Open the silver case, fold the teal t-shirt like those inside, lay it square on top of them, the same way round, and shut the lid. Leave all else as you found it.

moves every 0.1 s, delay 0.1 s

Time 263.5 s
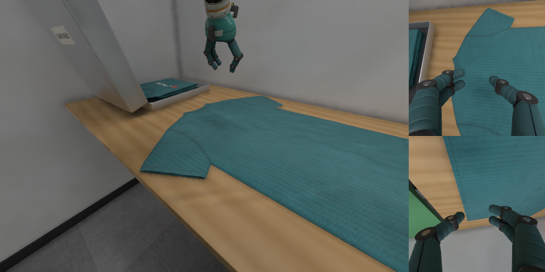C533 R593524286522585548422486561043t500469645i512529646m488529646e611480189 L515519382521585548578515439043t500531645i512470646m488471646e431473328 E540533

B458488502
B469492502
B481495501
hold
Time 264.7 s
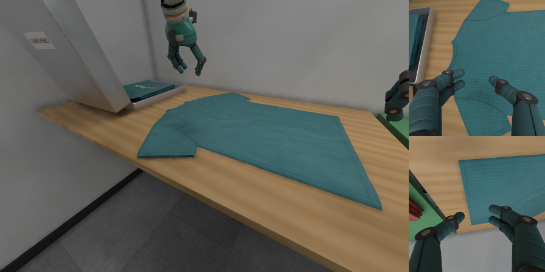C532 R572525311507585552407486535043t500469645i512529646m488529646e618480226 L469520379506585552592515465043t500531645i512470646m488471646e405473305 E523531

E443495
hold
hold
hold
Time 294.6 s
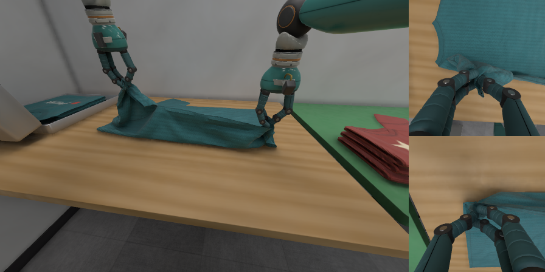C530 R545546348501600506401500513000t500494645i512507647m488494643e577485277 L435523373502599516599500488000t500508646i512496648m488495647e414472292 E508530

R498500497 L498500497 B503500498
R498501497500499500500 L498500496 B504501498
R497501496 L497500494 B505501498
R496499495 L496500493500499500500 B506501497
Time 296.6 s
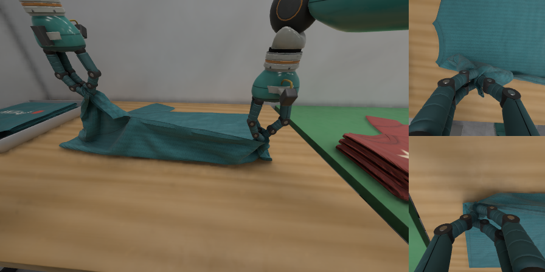C530 R534546327501600506400500504000t500494645i512507647m488494643e588488272 L422524343501599517600500496000t500508646i512496648m488495647e382472271 E508530

R493501486 L491500480 B517502492
R491500485499498500500 L490500478500498500500 B517502492
R492500485 L491500477 B517502491
R493500485500498500500 L492500478500499500500 B517502491
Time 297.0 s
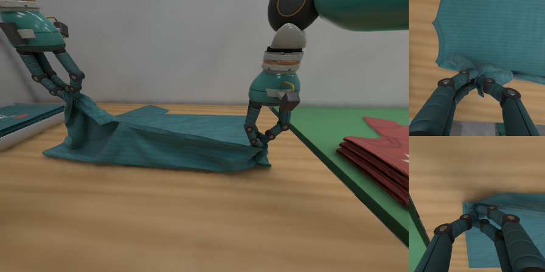C530 R531546321501600506400500502000t500494645i512507647m488494643e589488272 L419524334500599517600500498000t500508646i512496648m488495647e375470263 E508530

R493500485 L492500479500498500500 B517502491
R492500484500498500500 L492500478 B517502492
R492500484 L492500477499498500500 B517502492
R493500485500498501500 L492500478 B517502492
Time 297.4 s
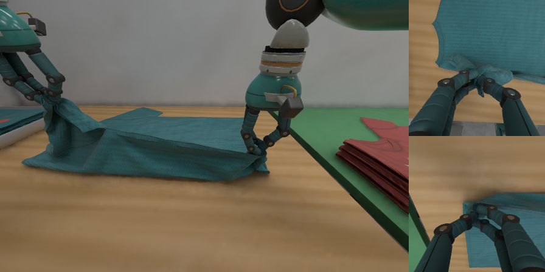C530 R528546315500600506400501499000t500494645i512507647m488494643e591489271 L416524325500599516600500501000t500508646i512496648m488495647e370466257 E508530

R494500485 L493500479500498500500 B517502491
R494501485500498500500 L493500479 B517502491
R493501485 L493500479500499499500 B516502492
R493500486499499500500 L493500480499499500500 B515502493
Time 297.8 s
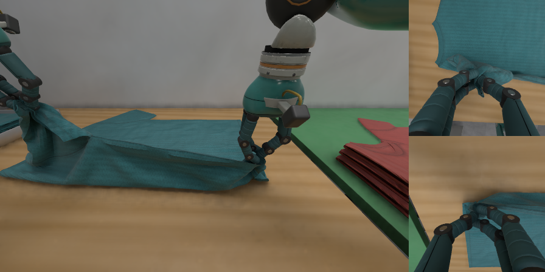C530 R525547308500600507400500497000t500494645i512507647m488494643e592490270 L413524316500599517600500503000t500508646i512496648m488495647e366462248 E508530

R494499486499499500500 L494500480499498500500 B515502493
R494500487500498500500 L495500481 B515501493
R495501488 L495500482500499500500 B514501493
R495500488500499500500e501498500 L495500483500499500500 B513501493
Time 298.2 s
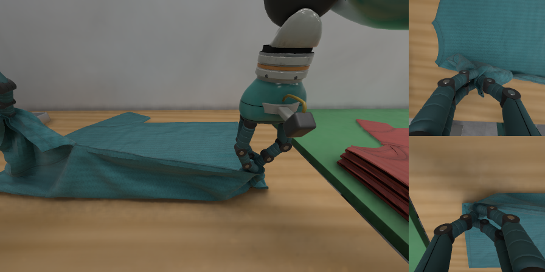C530 R522547302500600506400500495000t500494645i512507647m488494643e591491270 L410524307499599516600500505000t500508646i512496648m488495647e363457240 E508530

R495499488500499500500 L495500483500499500500 B513502494
R495499489500498500500 L495500484500499500500 B512502494
R496501490 L495501486500499500500 B511501494
R497501491500499500500 L496500487500499500500 B510501495
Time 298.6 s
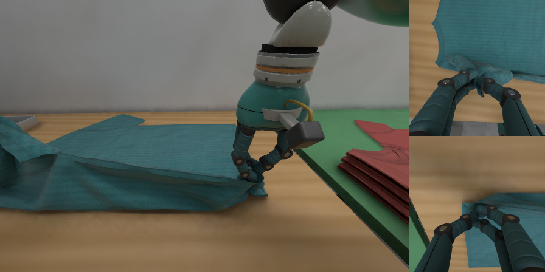C530 R521547297500600506400500493000t500494645i512507647m488494643e592491270 L409524301499599516600500506000t500508646i512496648m488495647e363452234 E508530

R497500491 L497499487500499500500 B509501496
R497500492500499500500 L497500488 B508501496
R497500493 L497500490500499500500 B508501496
R498500494 L498500491 B507501496
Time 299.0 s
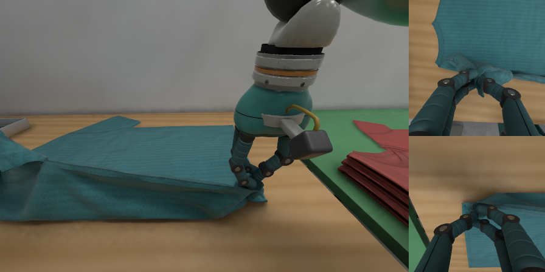C530 R520547294500600506400500492000t500494645i512507647m488494643e592492270 L407524296499599517600500508000t500508646i512496648m488495647e363448230 E508530

R498500495 L498500493500499500500 B506501497
R499500495500499500500 L498500494 B504500498
R499500496 L499500495 B503500499
R500500497 L499500496 B503500499
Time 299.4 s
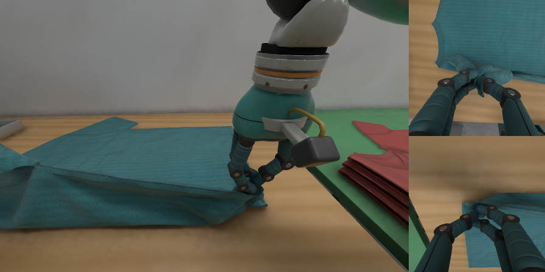C530 R519547292500600506400500491000t500494645i512507647m488494643e592492270 L407524293499599517600500509000t500508646i512496648m488495647e363445227 E508530

hold
R499500500 L500500500
hold
hold
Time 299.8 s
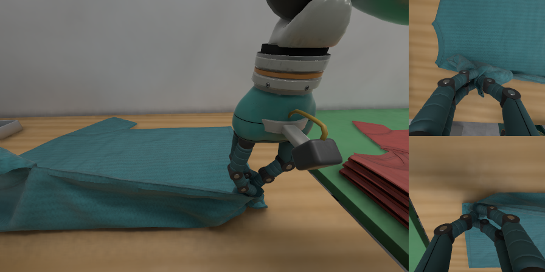C530 R519547292500600506400500491000t500494645i512507647m488494643e591492270 L406524293499599516600500509000t500508646i512496648m488495647e364445226 E508530

hold
hold
hold
hold
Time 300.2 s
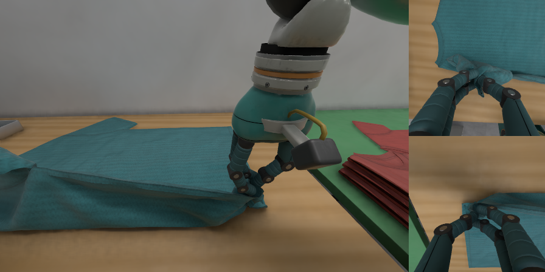C530 R519547292500600506400500491000t500494645i512507647m488494643e591492270 L406524293499599516600500509000t500508646i512496648m488495647e363445227 E508530

hold
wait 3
R500498503499500500500 L500499504
R500496506498500500500 L500499508499500500500
R500497508497500500500 L500503512497500499500
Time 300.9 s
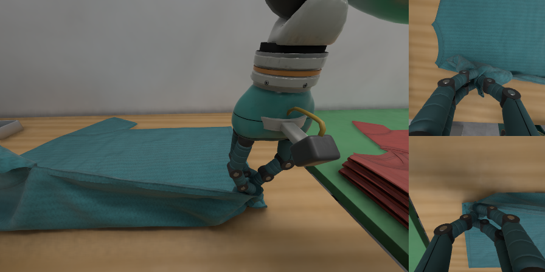C530 R519546293500600504400500491000t500494645i512507647m488494643e591491271 L406524295499599515600500509000t500508646i512496648m488495647e363446228 E508530

R500501509496500499500 L500506514496500499500
R500503510495500499500 L499508514496500500500
R499504509494500500500 L499509515496500500500
R499504509494500500500 L500511516495500500500
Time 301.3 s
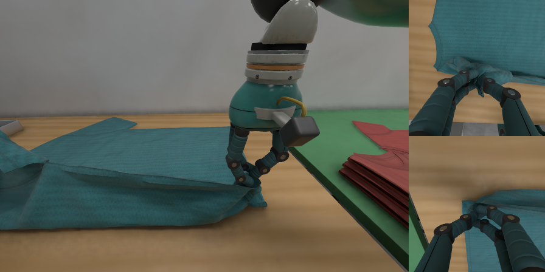C530 R519547297500600496400500491000t500495645i512507647m488494643e588491272 L406528301500600509600499508000t500508646i512496648m488495647e363454236 E508530

R500505510494500500500 L500512516495500500500
R500505511493500499500 L500512516495500500500
R500505510493501499500 L499513517494500500500
R500506510493501499500 L499515517493500500500
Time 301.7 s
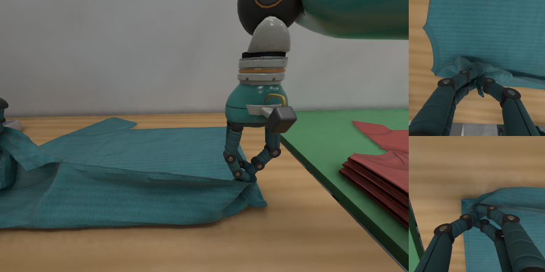C530 R518549301501599486400500492000t500495645i512507647m488494643e584492274 L406533308500600500600500508000t500508646i512496648m488495647e364463245 E508530

R500507510493500500500 L500516517494499499500
R500507510493500500500 L500516517494499499500
R500507509493500499500 L499517516493500500500
R500508509493500499500 L499518515493500500500
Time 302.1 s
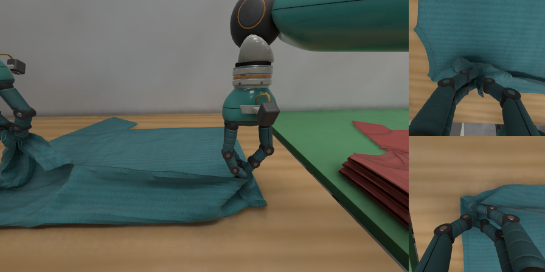C530 R518552305502597477400500492000t500495645i512507647m488494643e578493275 L406539315501600491600500509000t500508646i512496648m488495647e368472255 E508530

R500508509493500499500 L500518514493500500500
R500508507493500499500 L500518513494500500500
R500508506493500500500 L500518513494500500500
R500508506493500500500 L499517511493500499500
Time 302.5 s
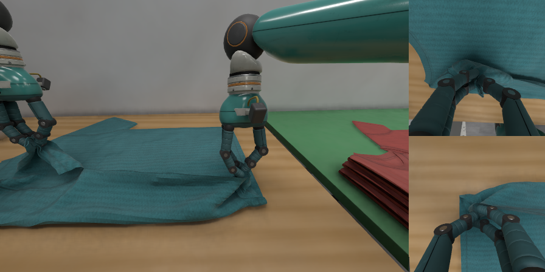C530 R518555308503594466400500492000t500495645i512507647m488494643e570494277 L406547320502598481600500509000t500508646i512496648m488495647e374479264 E508530

R500508506494500499500 L499517510493500499500
R499508505494500499500 L499517509494500500500
R499507504494500499500 L500516508494500500500
R500506503495500500500 L500515507494500500500
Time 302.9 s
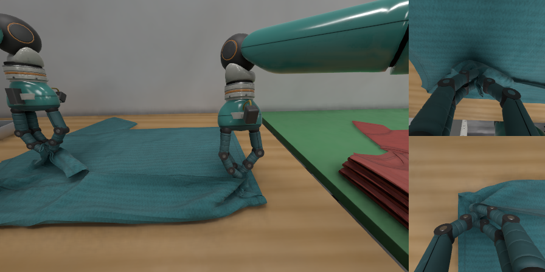C530 R518558310504590457400500492000t500495645i512508647m488494643e562495277 L406555324503595470600499509000t500508646i512496648m488495647e381485271 E508530

R500506503496500500500 L500514507495500500500
R500506503496500499500 L500513505496500500500
R500505502496500499500 L500511504497500500500
L499506502498500500500
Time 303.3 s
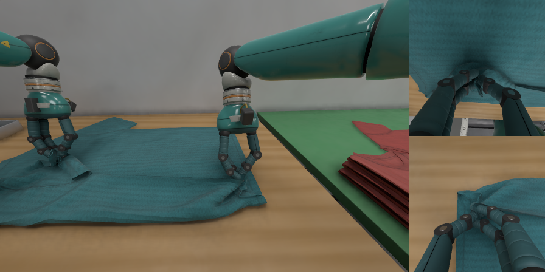C530 R518561311504587452400500492000t500495645i512508647m488494643e554495277 L405560326503594465600500509000t500508646i512496648m488495647e388489275 E508530

L500502501
R500500500
hold
hold
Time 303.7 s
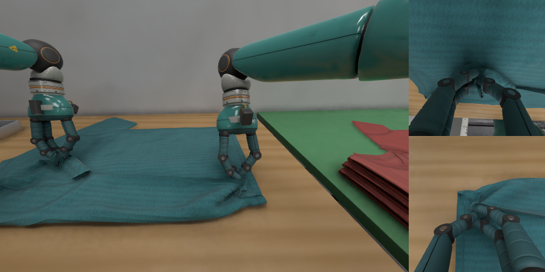C530 R518561311504587451400501492000t500495645i512508647m488494643e554495277 L405560327503593464600500509000t500508646i512496648m488495647e389489276 E508530

hold
L499500499
L499500498
hold
hold
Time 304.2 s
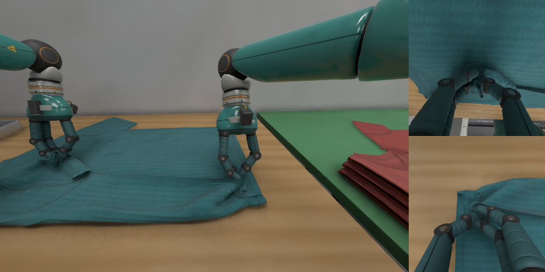C530 R518561311504587452400500492000t500495645i512508647m488494643e554495277 L405560326503593464600500509000t500508646i512496648m488495647e388489275 E508530

hold
E508507
E529526
E554547
E567559
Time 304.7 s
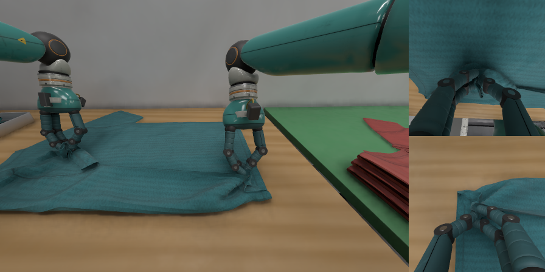C535 R526559310500587451400500501000t500495645i512508647m488494643e558493272 L415558335500593464600500499000t500508646i512496648m488495647e393487286 E514535

E557550
hold
hold
hold
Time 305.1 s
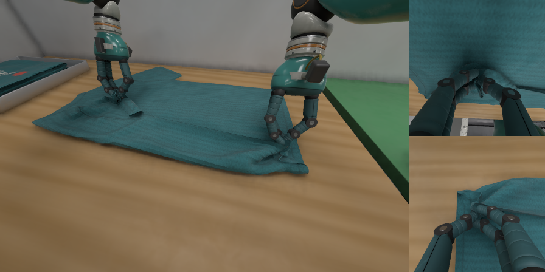C545 R541556304490587452402500521000t500495645i512508647m488494643e565490261 L437555351493593465598500480000t500508646i512496648m488495647e406484307 E525545

hold
hold
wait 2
R499499499 L499496495499500500500
R499498498 L498491491
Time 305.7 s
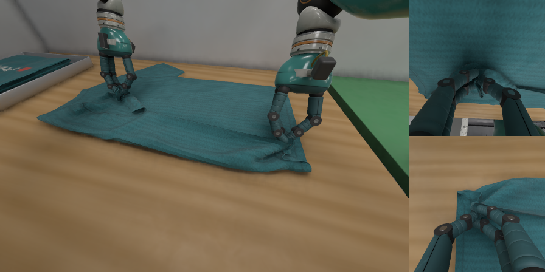C545 R541555304490587452402500521000t500495645i512508647m488494643e566490261 L437554350493593464598500479000t500508646i512496648m488495647e406484307 E525545

R499497496499500501500 L496488488
R499497496 L496488486
R498498496 L495488484
R498498495 L494488482499500500500
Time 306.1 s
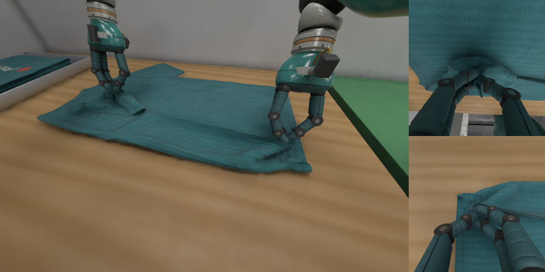C545 R540554302489587452402500521000t500495645i512508647m488494643e568490260 L435549343493593464598500479000t500508646i512496648m488495647e398480304 E525545

R499497495 L494488480
R499497495 L494488479
R498498494499499500500 L494490478
R498498494 L493491477499500500500
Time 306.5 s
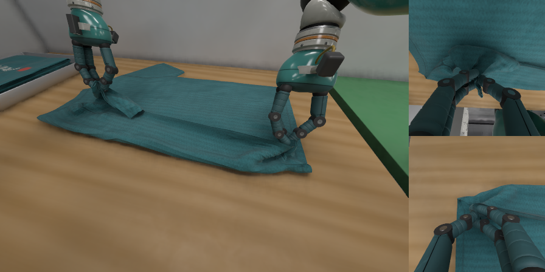C545 R540553300490586451402500520000t500495645i512508647m488494643e571491259 L433544334493593464598500479000t500508646i512496648m488495647e390476300 E525545

R497498494 L493492475
R497498494 L493492474
R498498494e509497498 L493494474
R498498494e509495498 L492495475
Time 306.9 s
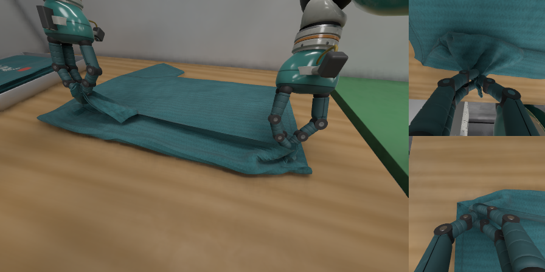C545 R539552297490586451402500520000t500495645i512508647m488494643e574490258 L430541323492593463598500479000t500508646i512496648m488495647e382471294 E525545

R498498494e508495498 L492498475
R498498494e507496498 L493499476500500500500
R498499494e506498497 L494503478
R498500495 L495505479
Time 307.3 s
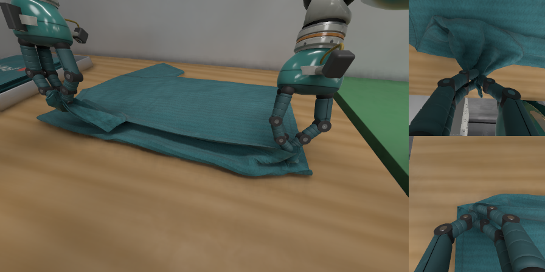C545 R538551295490586451402500520000t500495645i512508647m488494643e577489258 L427541313492593463598500479000t500508646i512496648m488495647e377466289 E525545

R499500495 L495507481
R499500495 L495509483
R499499496 L496508485
R499499497 L497507487
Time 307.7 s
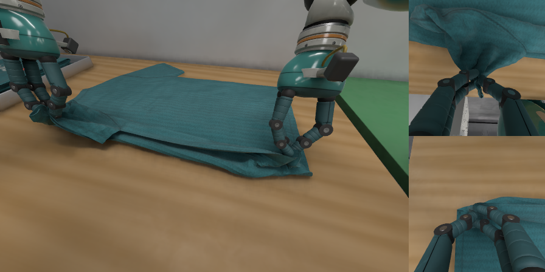C545 R537551293490586451402500520000t500495645i512508647m488494643e578489257 L425544306492593463598500479000t500508646i512496648m488495647e374464285 E525545

R499500498 L498505493
hold
hold
hold
hold
